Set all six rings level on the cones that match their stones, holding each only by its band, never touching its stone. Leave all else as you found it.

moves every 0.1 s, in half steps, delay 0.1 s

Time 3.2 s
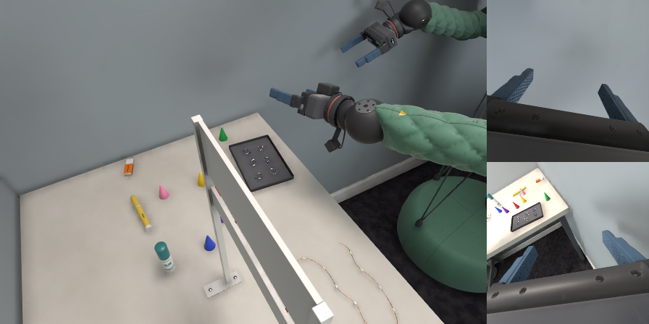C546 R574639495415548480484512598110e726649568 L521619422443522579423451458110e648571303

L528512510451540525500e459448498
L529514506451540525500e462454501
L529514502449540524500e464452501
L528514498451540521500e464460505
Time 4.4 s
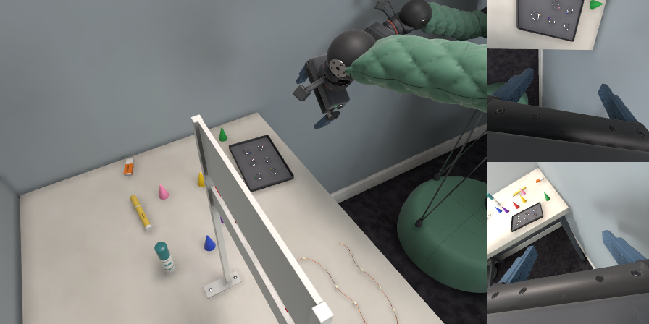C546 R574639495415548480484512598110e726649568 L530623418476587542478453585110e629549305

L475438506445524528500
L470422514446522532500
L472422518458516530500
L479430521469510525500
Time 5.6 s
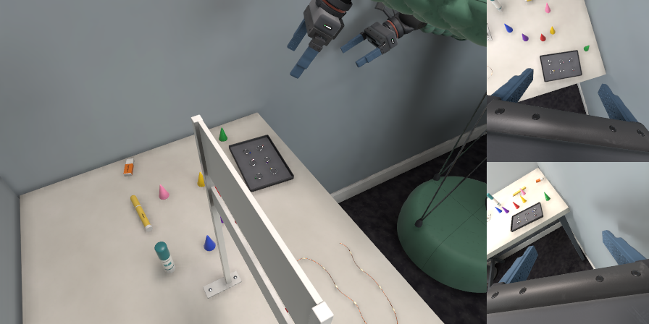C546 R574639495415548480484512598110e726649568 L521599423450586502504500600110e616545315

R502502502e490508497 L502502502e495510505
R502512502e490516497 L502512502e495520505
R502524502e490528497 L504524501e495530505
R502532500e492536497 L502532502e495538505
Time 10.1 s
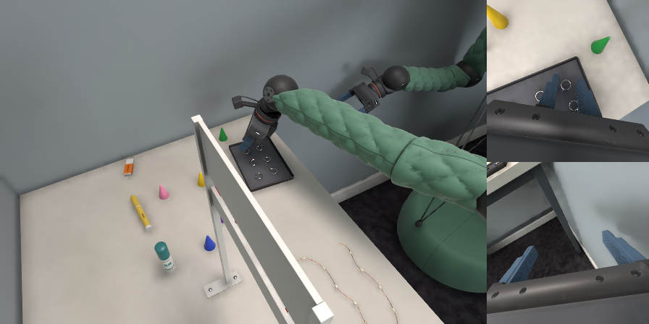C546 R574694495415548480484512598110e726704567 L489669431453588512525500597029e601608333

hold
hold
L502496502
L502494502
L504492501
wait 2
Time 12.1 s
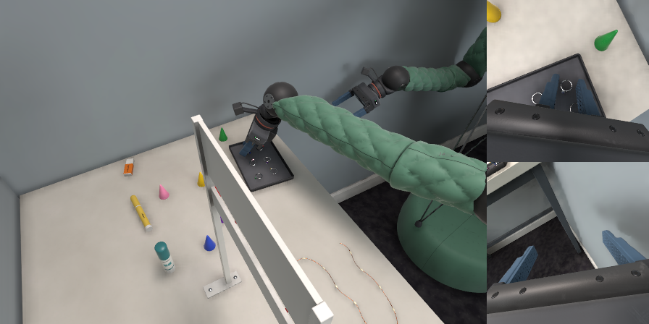C546 R574694495415548480484512598110e725704567 L489675431453588512525500597029e601610333

L502500502
L502500502
L502500502
L502502502
L502496502
hold
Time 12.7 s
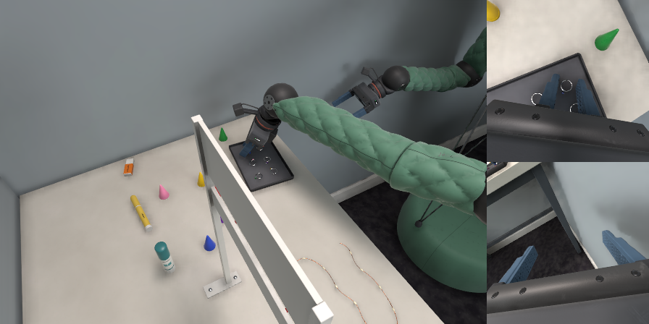C546 R574694495415548480484512598110e725704567 L489675431453588512525500597029e601611333

hold
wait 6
L502494500500500500484
hold
L502496502
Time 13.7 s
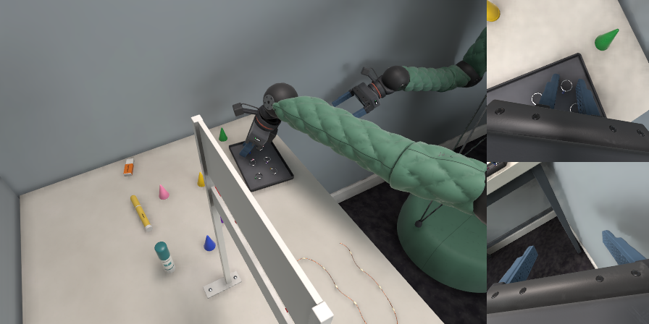C546 R574694495415548480484512598110e725704567 L489675431453588512525500597019e601611333

hold
L502488502
L502474502500500500494
L499450492500496500500
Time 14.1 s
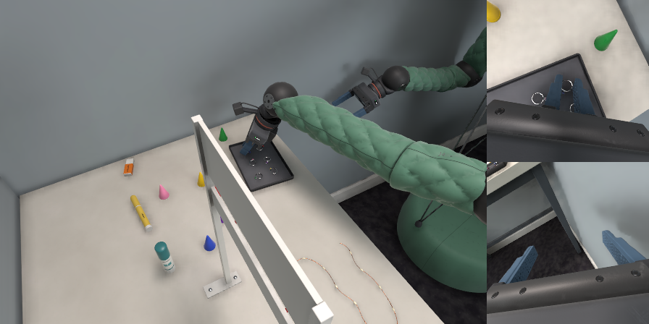C546 R574694495415548480484512598110e725704567 L489673432453588512525500597019e601610333

L496428474500490500500
L493430449500484502500
L486454419500480502500
L479482400500476502500
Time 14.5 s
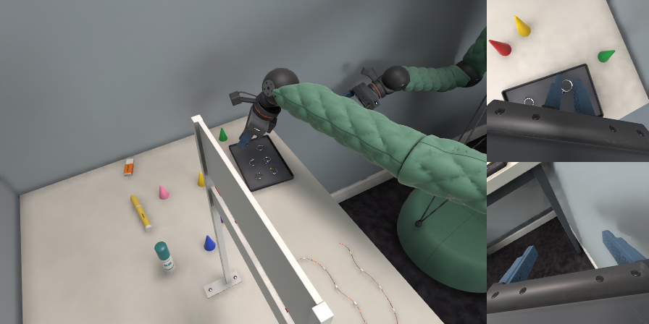C546 R574694495415548480484512598110e725704567 L487660420452587507515500599019e604605328

L478494390501472504500e524488470
L480498392499470504500
L478498390499470504500
L480498392501470504500
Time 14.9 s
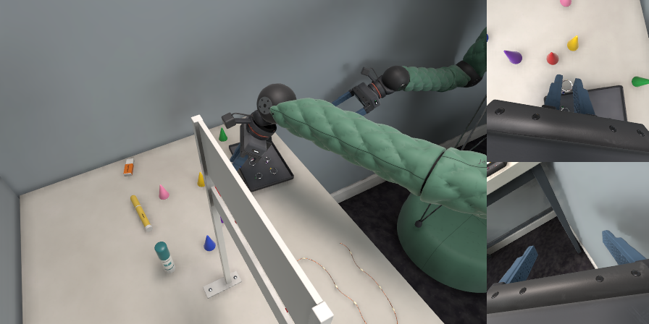C546 R574694495415548480484512598110e725704567 L482660396449586497493500600019e610602321

L480498392501472504500
L481498396499474504500
L481498400499476504500e509494491
L484498415500482502500
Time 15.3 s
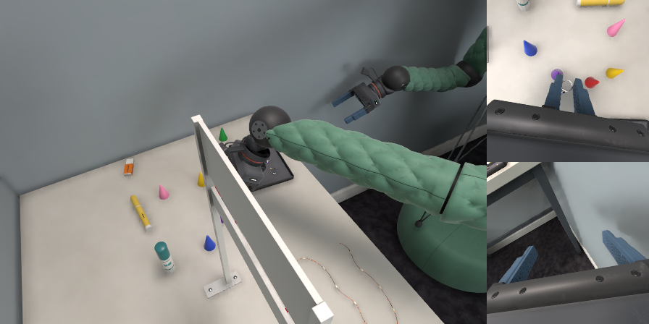C546 R574694495415548480484512598110e725704567 L477661373449585487473499596019e614601316

L488496433500488502500
L493498451498492502500
L496496470
L500494486500498500500
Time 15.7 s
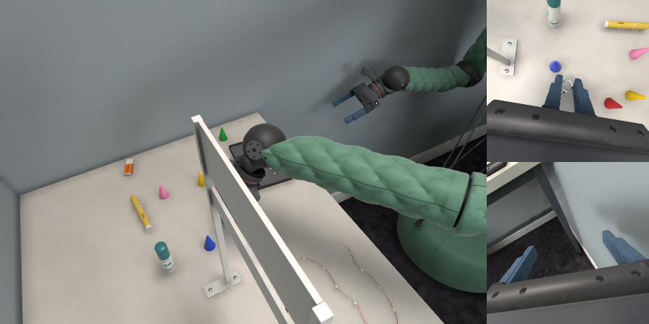C546 R574694495415548480484512598110e726704567 L474661361449584483467499594019e616600315

L501494496
hold
hold
L495496493
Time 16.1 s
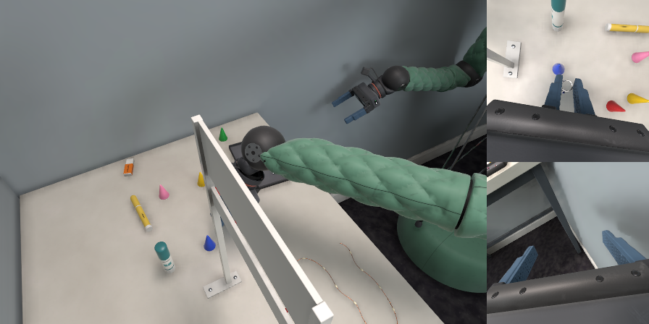C546 R574694495415548480484512598110e725704567 L474661360449584483466499594019e616600314

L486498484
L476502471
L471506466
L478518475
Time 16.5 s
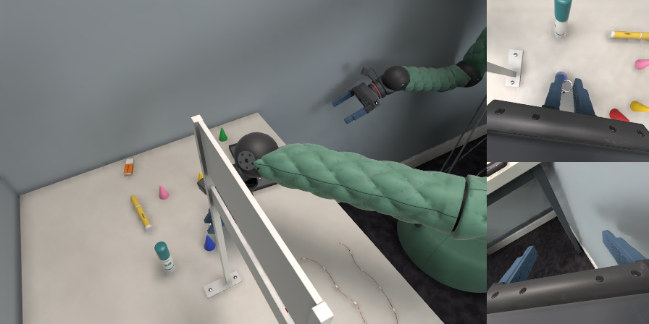C546 R574694495415548480484512598110e725704567 L469663354449584483467498594019e614601316

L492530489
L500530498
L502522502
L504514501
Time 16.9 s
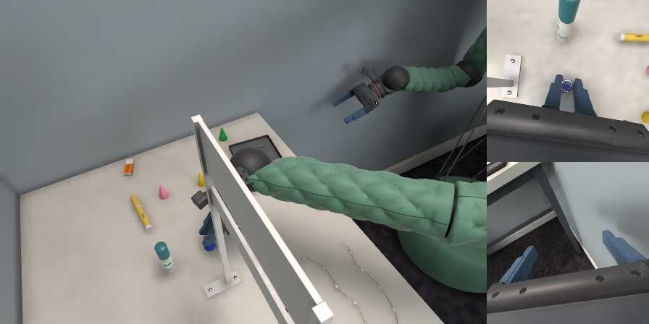C546 R574694495415548480484512598110e726704567 L467669353449584483466499594019e613603318

L504508501
L502502502
hold
hold
L502494502501500496500
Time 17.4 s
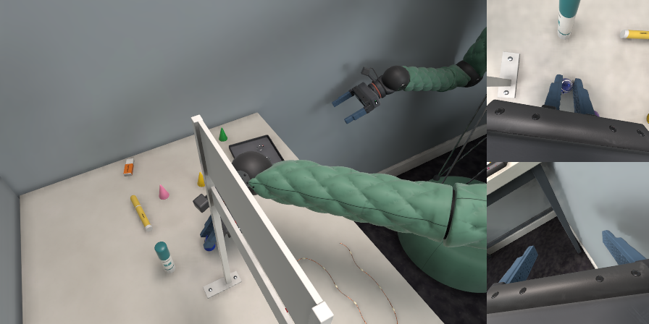C546 R574694495415548480484512598110e726704567 L468671353449584483466499594019e613604318

L502492502503500492500
L500494502504500487500
L502496500504500485500
L502498500503500492500
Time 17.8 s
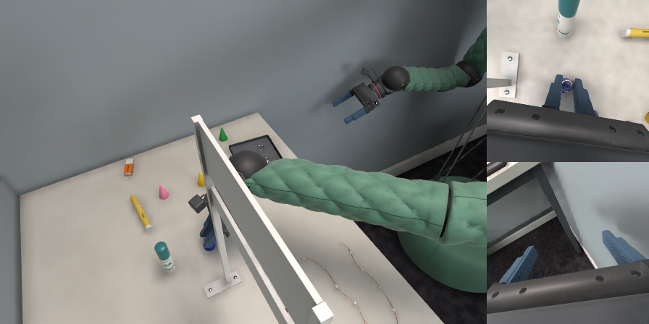C546 R574694495415548480484512598110e725704567 L467671353455588485467499594019e611604320

L502498502
hold
hold
L502498502500500500510
hold
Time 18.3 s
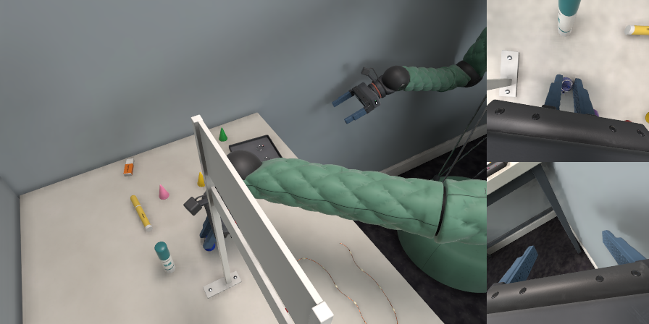C546 R574694495415548480484512598110e726704567 L467671353457589486466499594019e610604321

hold
L502496502
hold
hold
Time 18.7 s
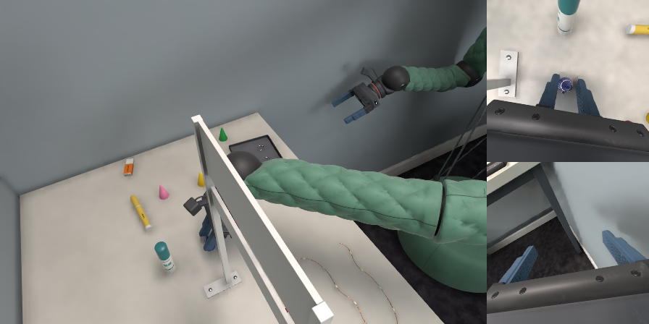C546 R574694495415548480484512598110e726704567 L467671353457589486466499594029e610604321

hold
L502480502
L505462503
L512440516500508500500e499480496
L525432535500516502500
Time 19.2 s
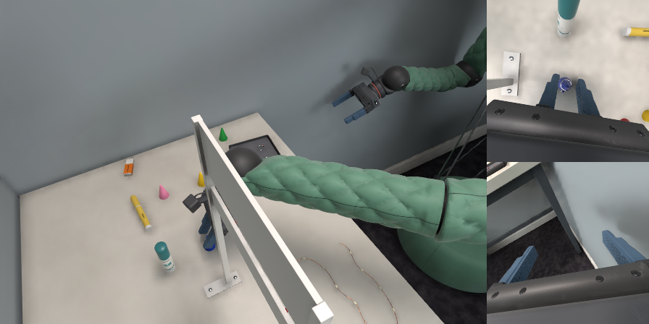C546 R574694495415548480484512598110e726704567 L468667353457589486467499594029e611601319

L543450558500524502500
L558480579500532502500
L558496583501536504500
L556500579501536504500
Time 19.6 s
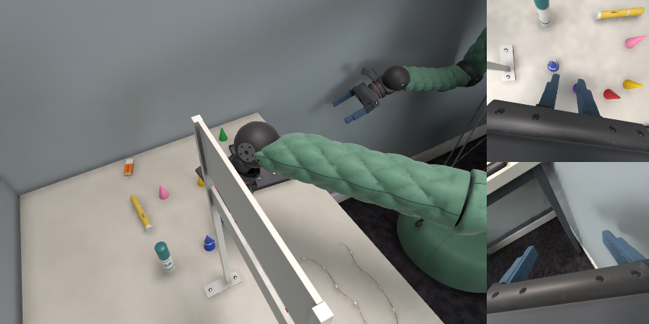C546 R574694495415548480484512598110e726704568 L478658367454588495487498599029e617598313

L556500577500538502500
L554498577500538502500
L553498575501538504500e507496493
L553498573501538504500
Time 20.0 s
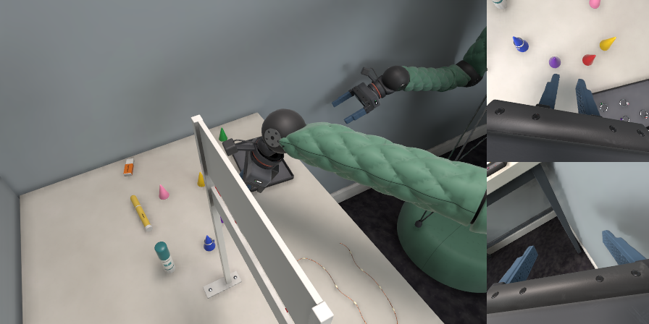C546 R574694495415548480484512598110e725704567 L489659384452587508515499599029e621597309

L553498575501536504500
L558500581500536502500
L556510577500534502500
L551520571500530502500
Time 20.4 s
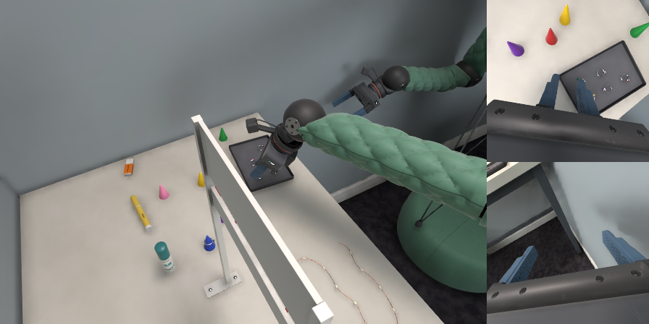C546 R574694495415548480484512598110e725704567 L501660400454586521542500591029e623598308

L540530555500524502500
L529536536502516502500
L519530519502510500500
L508516511500506500500
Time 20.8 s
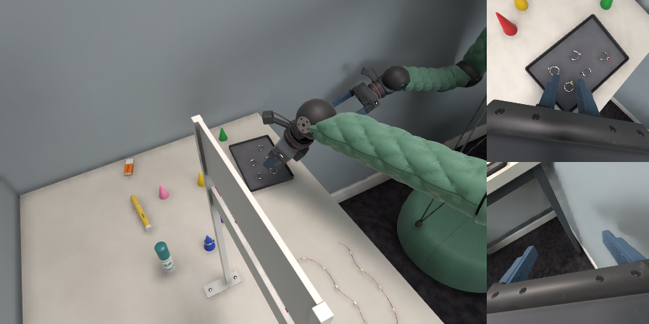C546 R574694495415548480484512598110e725704567 L508667410456585529555500583029e623601309

L505506505
hold
hold
L502506502
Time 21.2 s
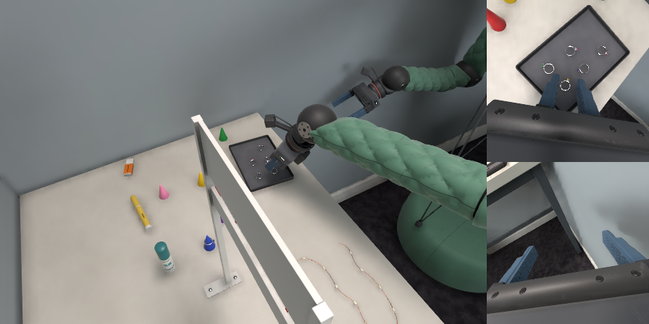C546 R574694495415548480484512598110e725704567 L509669411457585530557500582029e623601309

L502516502500502500500
L502518502500504500500
L502516502
L502512502
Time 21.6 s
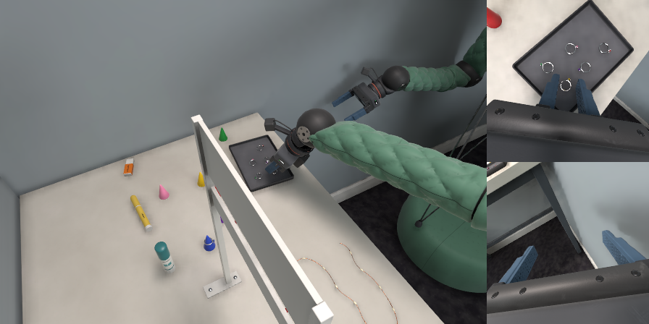C546 R574694495415548480484512598110e725704567 L509673411458585530558500581029e623603310

L502506500
hold
hold
hold
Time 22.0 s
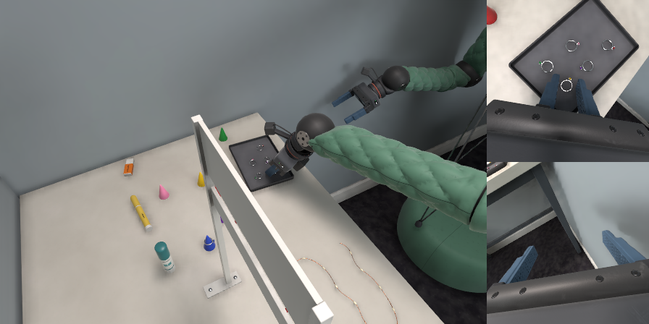C546 R574694495415548480484512598110e725704567 L509675411458585530558500581029e623603310

L502496502500500500484
hold
hold
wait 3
L502488502
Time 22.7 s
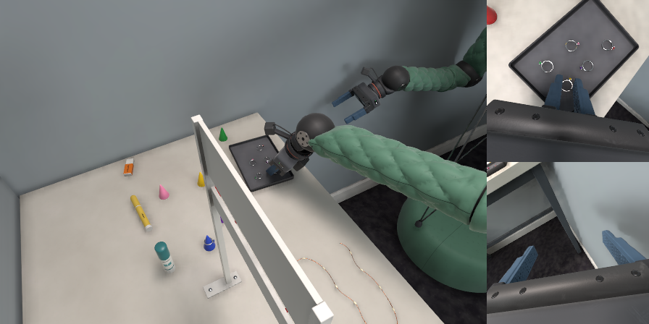C546 R574694495415548480484512598110e725704567 L509675411458585530558500581019e623603310

L502472502
L492450499500494500500e490486503
L475428496498482498500e479484511
L452430493498472498500e465494525
